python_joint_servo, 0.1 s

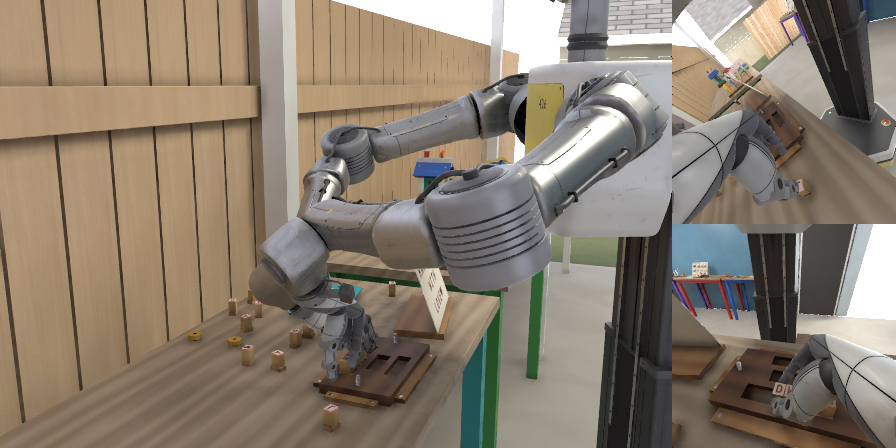R joints 77 14 -99 75 127 -87 -77, 444 -36 46, -24 -53 -82, -91 42 0, 11, tips 15 31 133, 17 68 135, 7 48 68, -12 47 60. L joints 51 64 -65 118 106 -63 -66, 472 198 112, 0 0 -100, 49 87 0, 25, tips 14 -22 134, 16 -80 135, 7 -47 80, -11 -43 71. Torso joints 841. Base. Camera 448 1145 543, 3 -98 -21, -100 -3 -1
right.servo_j([1.352, 0.247, -1.735, 1.302, 2.217, -1.527, -1.338])
right.gripper.move(0.011)
right.move_thumb(0.015, 0.031, 0.133)
right.move_index(0.017, 0.068, 0.135)
right.move_middle(0.007, 0.048, 0.068)
right.move_ring(-0.012, 0.047, 0.060)
left.servo_j([0.892, 1.111, -1.139, 2.056, 1.846, -1.099, -1.158])
left.gripper.move(0.025)
left.move_thumb(0.014, -0.022, 0.134)
left.move_index(0.016, -0.080, 0.135)
left.move_middle(0.007, -0.047, 0.080)
left.move_ring(-0.011, -0.043, 0.071)
torso.move(0.841)
base.move(0.000, 0.000, 0.000)

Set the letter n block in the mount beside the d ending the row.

right.servo_j([1.375, 0.273, -1.719, 1.348, 2.230, -1.532, -1.313])
right.gripper.move(0.023)
right.move_thumb(0.014, 0.022, 0.133)
right.move_index(0.017, 0.079, 0.135)
right.move_middle(0.007, 0.048, 0.073)
right.move_ring(-0.011, 0.044, 0.067)
left.servo_j([0.893, 1.109, -1.139, 2.055, 1.844, -1.099, -1.156])
left.move_ring(-0.011, -0.044, 0.070)
